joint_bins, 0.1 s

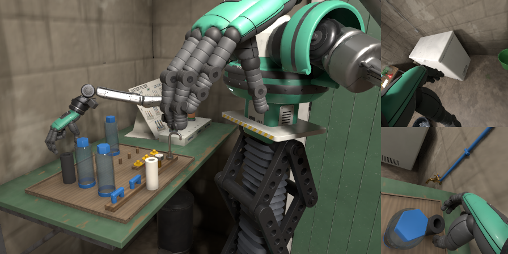R joints 24 26 5 76 36 -68 -22, 563 -387 144, 0 0 -100, 98 19 0, 57, tips 15 11 125, 24 82 125, 7 83 126, -10 40 66, -22 39 59. L joints 21 70 16 112 72 -96 15, 418 426 462, 0 0 -100, -100 0 0, 96, tips 15 12 123, 21 -106 124, 4 -106 125, -13 -107 122, -28 -104 102. Torso joints 433. Base. Camera 587 703 542, -41 -86 -30, -90 43 1

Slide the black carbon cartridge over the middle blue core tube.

127 127 128 126 128 131 127 151 128 128 128 128 128 128 128 128 128 128 128 128 128 128 128 128 128 128 128 128 128 128 255 128 128 128 128 128 128 128 128 128 128 128 128 128 128 128 128 128 128 128
